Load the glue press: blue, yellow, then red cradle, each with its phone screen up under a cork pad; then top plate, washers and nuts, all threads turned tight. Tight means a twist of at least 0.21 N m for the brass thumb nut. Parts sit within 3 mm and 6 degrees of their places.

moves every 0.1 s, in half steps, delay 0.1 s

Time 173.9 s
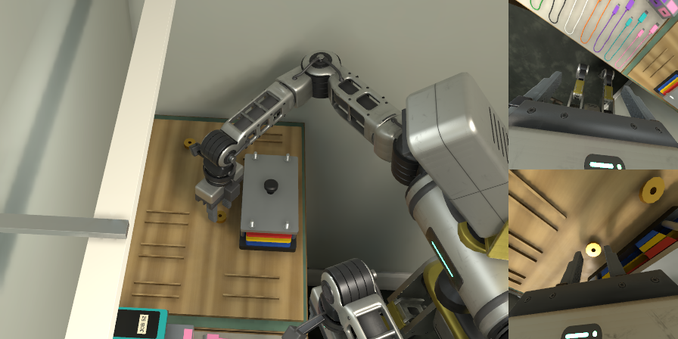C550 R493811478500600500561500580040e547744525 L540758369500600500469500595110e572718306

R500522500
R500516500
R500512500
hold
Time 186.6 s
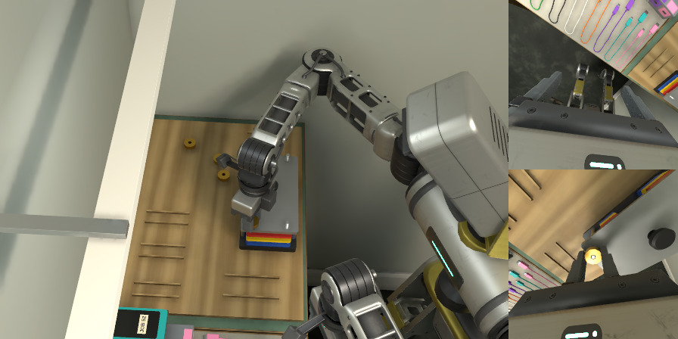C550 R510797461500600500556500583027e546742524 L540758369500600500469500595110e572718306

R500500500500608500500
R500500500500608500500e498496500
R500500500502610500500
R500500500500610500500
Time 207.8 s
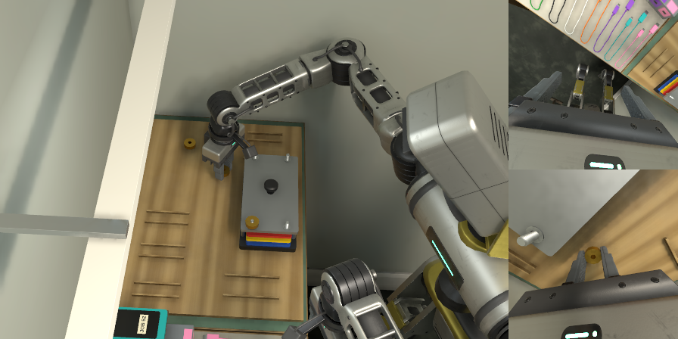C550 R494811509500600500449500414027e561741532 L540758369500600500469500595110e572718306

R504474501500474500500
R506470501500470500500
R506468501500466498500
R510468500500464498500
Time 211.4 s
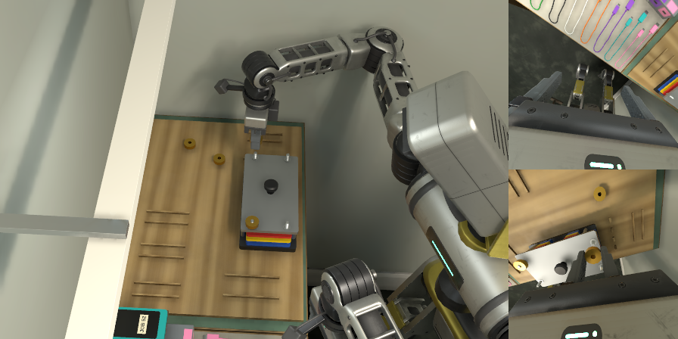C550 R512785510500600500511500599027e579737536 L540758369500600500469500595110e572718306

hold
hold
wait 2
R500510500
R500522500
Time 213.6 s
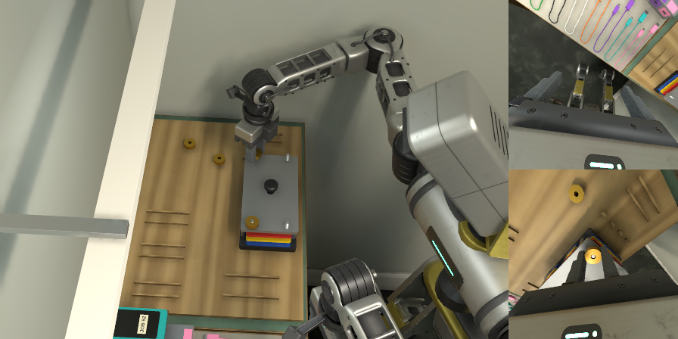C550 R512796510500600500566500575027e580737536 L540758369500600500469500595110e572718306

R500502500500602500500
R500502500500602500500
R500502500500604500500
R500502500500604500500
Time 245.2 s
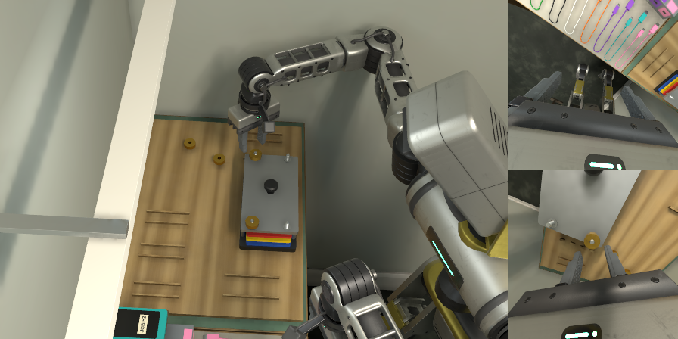C550 R510792515500600500419500441041e579737536 L540758369500600500469500595110e572718306

R488508523500464500500
R488508523500464500500
R488508523500464502500
R490508522500464502500
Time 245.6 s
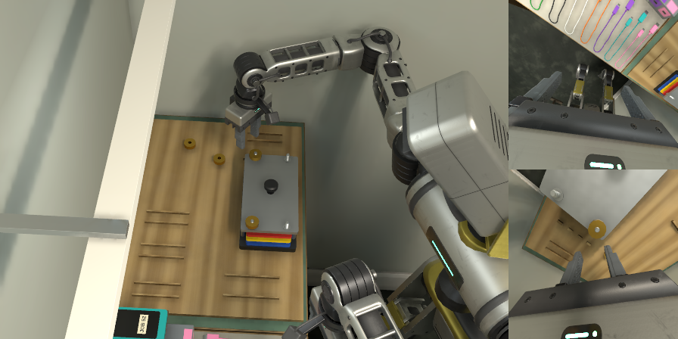C550 R507794520500600499438500421041e578737536 L540758369500600500469500595110e572718306

R490508522500464500500
R489508520500464500500
R487508521500464500500
R488508523500464500500
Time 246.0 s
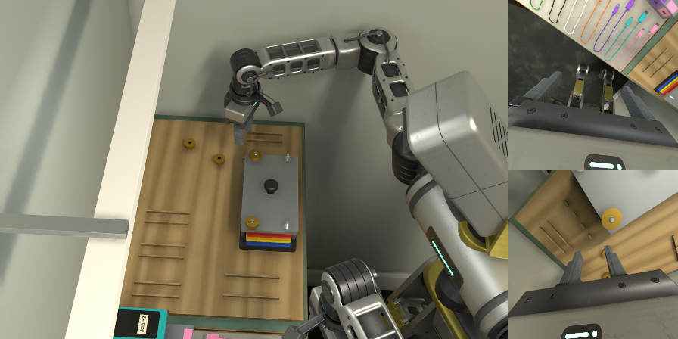C550 R505795524500600499462499407041e576737536 L540758369500600500469500595110e572718306

R490508522500464500500
R490508522500464500500
R489508520500464500500
R489510520500464500500
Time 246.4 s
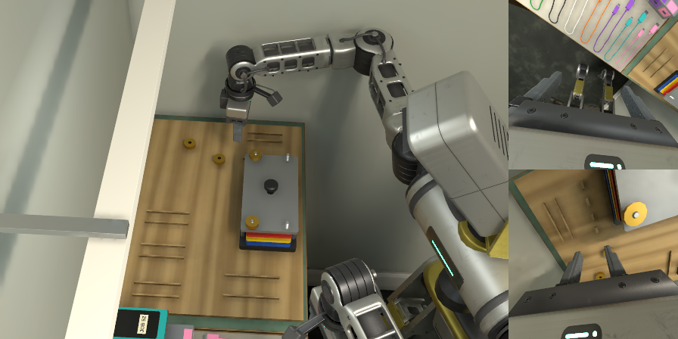C550 R502797529500600499489499401041e574737536 L540758369500600500469500595110e572718306

R488510523500464502500
R488508523500464502500
R489508520502464500500
R489510520502464500500
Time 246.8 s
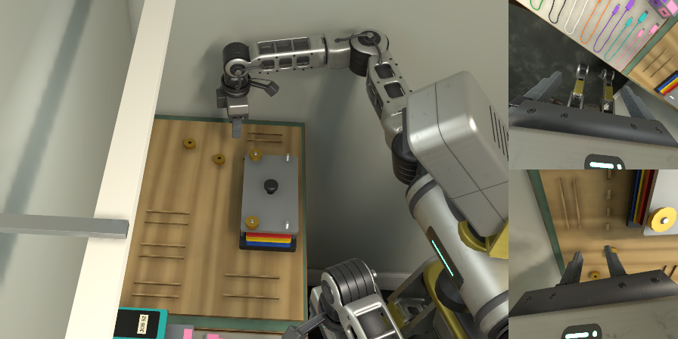C550 R500799534500600499517499401041e572738535 L540758369500600500469500595110e572718306

R490510522500464500500
R490510522500464500500
R487510521500464500500
R487510521500464500500
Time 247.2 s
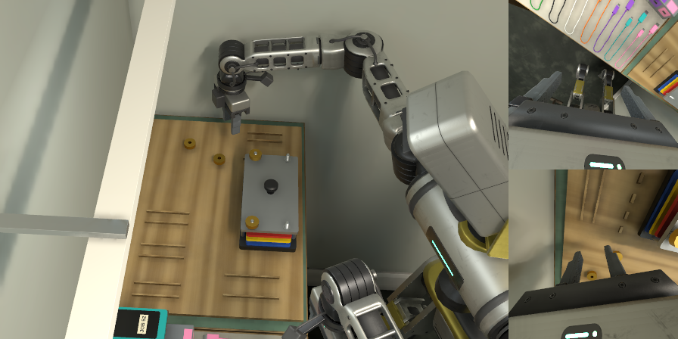C550 R497802539500600500544500410041e569738535 L540758369500600500469500595110e572718306

R489510520500464500500
R490510522500464500500
R490510522500464500500
R489510520500466500500
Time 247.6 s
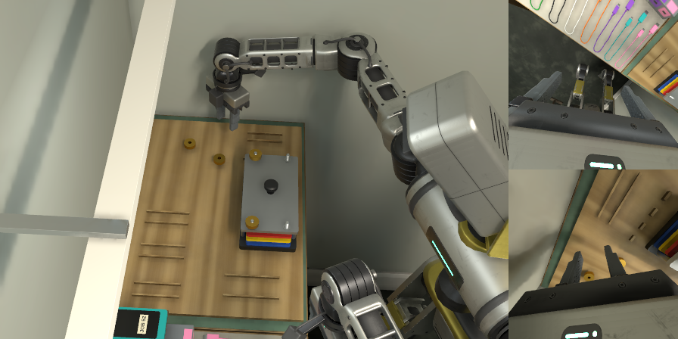C550 R495804544500600499567499426041e566739534 L540758369500600500469500595110e572718306

R491510518500470500500
R492508514500474500500
R496506509500482500500
R499504504500490500500
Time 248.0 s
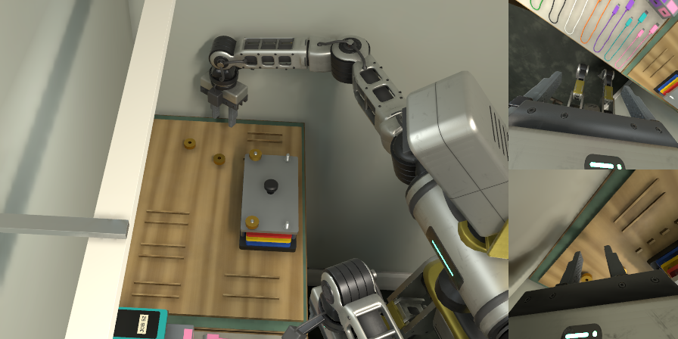C550 R493806548501600499582499443041e563740533 L540758369500600500469500595110e572718306

hold
R500502500
hold
hold
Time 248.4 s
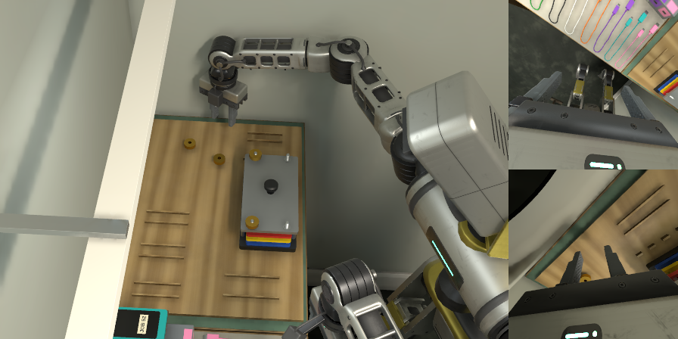C550 R493807548501600499585499447041e562741532 L540758369500600500469500595110e572718306

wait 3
R500500500500500502540
R500500500502500502540
R500500500502500500540
R500500500500500500524
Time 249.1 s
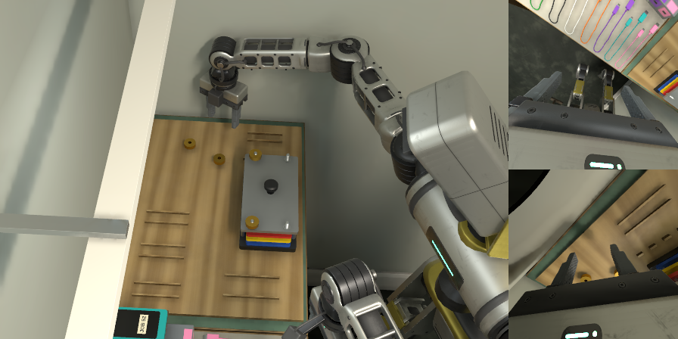C550 R493807548500600500585500447076e563741533 L540758369500600500469500595110e572718306

hold
hold
hold
hold
R498498498500496500460
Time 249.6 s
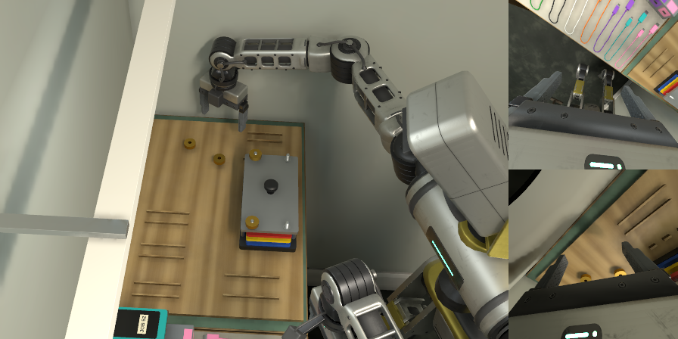C550 R493807548500600500585500447100e563741533 L540758369500600500469500595110e572718306

R493496497500492500460
R486496492500486500460
R479498486500478500472
R474498482500472500500
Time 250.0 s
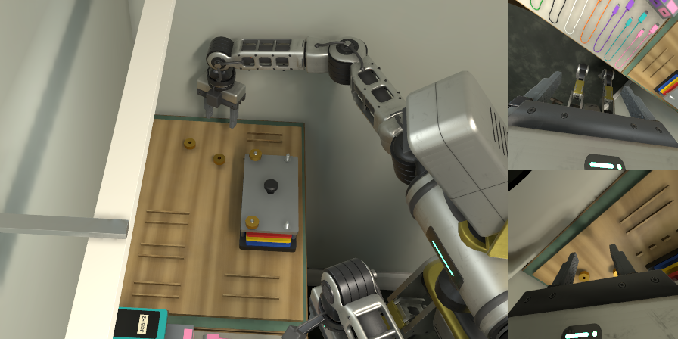C550 R491806547500600500589500454045e561741532 L540758369500600500469500595110e572718306

R470498479500468500500
R468500479500466500500
R465502478500464500500
R467502477500464500500e467504486
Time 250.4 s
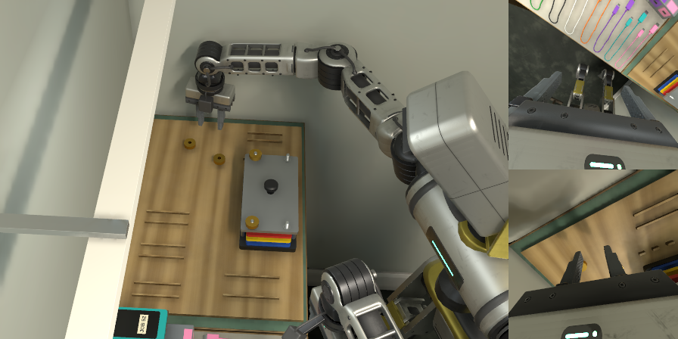C550 R484806542500600500598500478040e556743530 L540758369500600500469500595110e572718306

R467502477500466500500e469500483
R468500479500466500500
R468502479500466500500
R472502483500470500500
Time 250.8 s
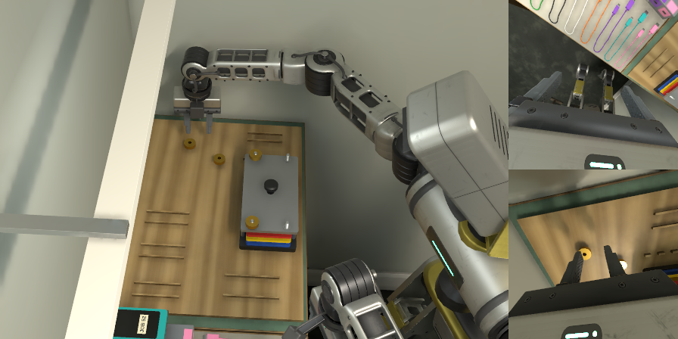C550 R477806537500600500600500505040e548744526 L540758369500600500469500595110e572718306

R479502486500476500500
R486500490500484500500
R491500494500490500500
hold
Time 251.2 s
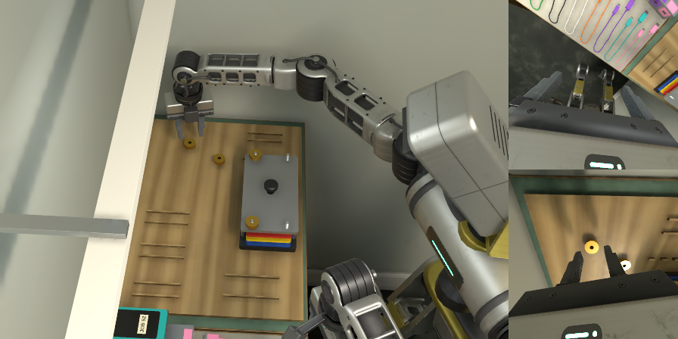C550 R472806535500600500598500521040e543745522 L540758369500600500469500595110e572718306

hold
hold
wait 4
R498508500
R498516500
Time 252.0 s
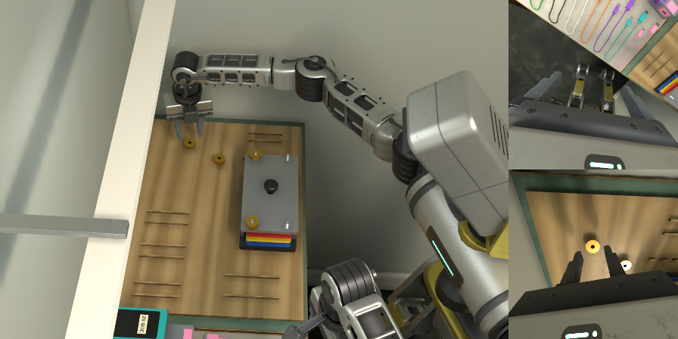C550 R472807534500600500598500522040e543745522 L540758369500600500469500595110e572718306

R500526500
R500534500
R498532500
R500522500
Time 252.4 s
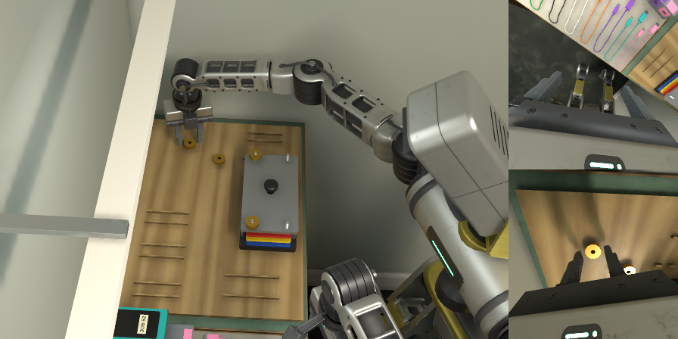C550 R472813534500600500597500522040e542746521 L540758369500600500469500595110e572718306

R500514500
R500512500
hold
hold
